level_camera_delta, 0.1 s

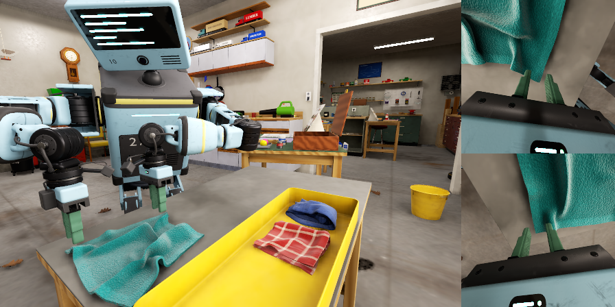R -360 263 456, 2 100 -2, 78 -3 -63, 31. L -216 263 605, 3 100 -3, -72 4 69, 29. Base. Camera 302, 0 18 98, 100 2 0

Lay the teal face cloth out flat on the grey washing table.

R502519501500502500500 L501520502500508500500 B500500500
